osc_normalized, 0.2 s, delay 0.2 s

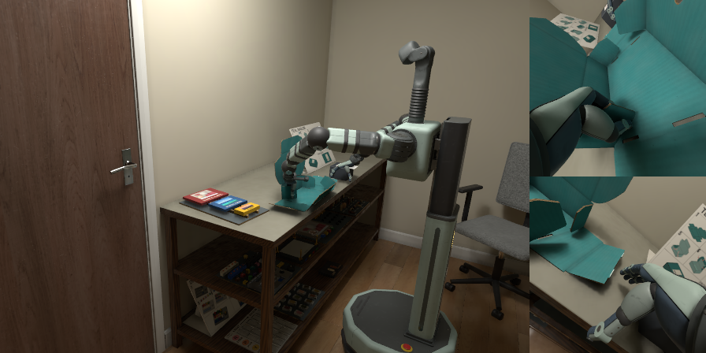R 452 -254 817, 4 23 -97, 100 0 4, 81, tips 13 -17 99, 18 96 100, 3 96 101, -11 97 98. L 556 122 800, 0 -1 -100, -38 92 -1, 0, tips 15 -27 103, 17 -37 103, 4 -35 104, -10 -35 101. Base. Camera -232 1632 1413, 51 -81 -29, -84 -54 2

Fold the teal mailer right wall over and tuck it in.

[0.000, 0.000, 0.000, 0.000, 0.000, 0.000, -1.00, 0.000, 0.000, 0.000, 0.000, 0.000, 0.000, 0.000, 0.000, 0.000, 0.000, 0.000, 0.000, 0.000, 0.000, 0.000, 0.000, 0.000, 0.000, 1.00, 0.000, 0.000, 0.000, 0.000, 0.000, 0.000, 0.000, 0.000, 0.000, 0.000, 0.000, 0.000, 0.000, 0.000, 0.000]
